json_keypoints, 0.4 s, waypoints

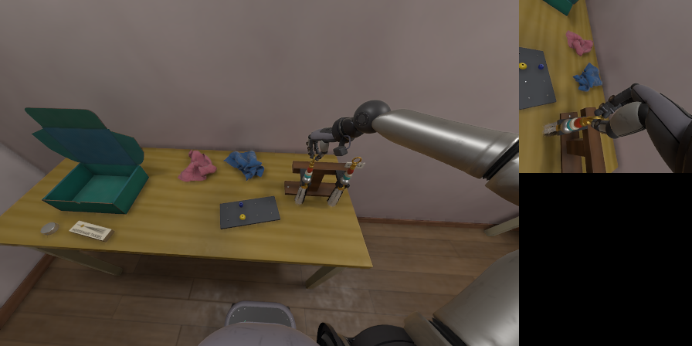R 540 -155 309, -1 -1 -100, 74 67 -1, 8, tips 12 27 104, 18 44 106, 3 52 105, -11 43 102. Base. Camera 128 1 693, 65 3 -76, 5 -100 0
{"arm": {"points": [540.9, -153.7, 428.6, 529.5, -164.5, 308.8, 550.2, -145.7, 308.4], "thumb": [12.1, 27.2, 104.4], "index": [17.9, 43.9, 105.6], "middle": [3.1, 51.7, 105.3], "ring": [-10.9, 42.8, 102.5]}, "base": [0.0, 0.0, 0.000]}

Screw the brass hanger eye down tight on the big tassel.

{"arm": {"points": [542.4, -153.7, 428.7, 531.7, -151.4, 308.8, 551.3, -155.3, 308.7], "thumb": [14.0, 45.6, 98.4], "index": [16.9, 36.9, 101.5], "middle": [3.1, 46.5, 103.4], "ring": [-10.0, 43.3, 102.5]}, "base": [-0.2, -0.2, 0.000]}
